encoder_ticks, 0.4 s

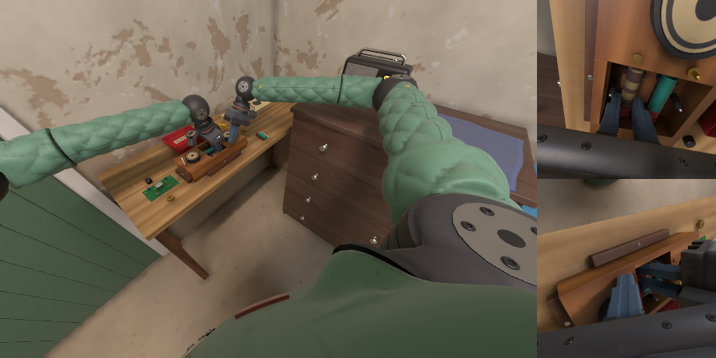R joints 84 52 -90 100 -63 72 -161, 758 -200 75, -21 52 -83, -31 76 56, 0. L joints 84 19 -92 96 82 -75 10, 760 -138 40, 7 -19 -98, 93 38 0, 17. Torso joints 588. Base. Head -28 49. Camera 133 -41 543, 57 -31 -76, -48 -88 0
3001,2644,1021,3182,1333,2865,212,0,3004,2264,1005,3144,2977,1193,2163,17,588,0,0,2048,1724,2601

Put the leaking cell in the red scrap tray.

2986,2641,1020,3174,1328,2859,203,0,3003,2262,1005,3141,2977,1194,2161,0,587,0,0,2048,1725,2601
